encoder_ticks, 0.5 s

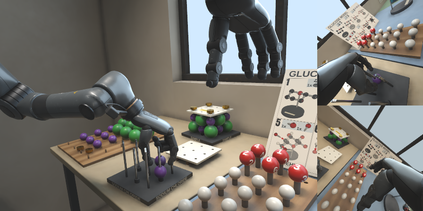R joints -5 135 -15 134 65 -21 72, 502 -340 293, 0 0 -100, 100 0 0, 96, tips 17 -13 122, 29 106 123, 6 107 125, -18 107 121. L joints 29 13 -62 95 7 -67 43, 490 -118 71, -1 0 -100, -86 52 1, 22, tips 17 -20 123, 26 -73 125, 6 -44 79, -13 -40 70. Torso joints 735. Base. Camera 174 -570 329, 57 80 -20, 80 -59 -8
1987,3582,1878,3569,2787,1810,2867,96,17,-13,122,29,106,123,6,107,125,-18,107,121,2375,2191,1344,3134,2128,1282,2540,22,17,-20,123,26,-73,125,6,-44,79,-13,-40,70,735,0,0,2048

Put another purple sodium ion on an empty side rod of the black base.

1986,3583,1881,3569,2788,1809,2867,96,17,-13,122,29,106,124,6,107,125,-18,107,121,2392,2249,1425,3297,2196,1149,2495,22,17,-20,123,26,-73,125,6,-44,76,-13,-40,67,735,0,0,2048
